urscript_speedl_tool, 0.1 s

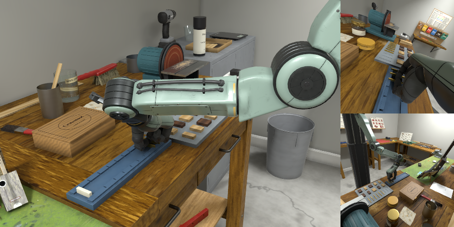R -71 442 774, -14 96 25, 64 -11 76, 0, tips 22 48 128, 25 64 131, 8 54 76, -13 51 67. Base. Camera 463, -1 41 91, 100 2 0

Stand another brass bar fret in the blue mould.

speedl(in_tool([0.003, -0.009, -0.005, 0.00, 0.00, 0.00]), a=5)
rq_move(255)
set_thumb([-0.001, -0.021, 0.009])
set_index([0.007, 0.011, 0.009])
set_middle([0.000, 0.000, 0.000])
set_ring([0.000, 0.000, 0.000])
set_base([0.000, 0.000, 0.00])
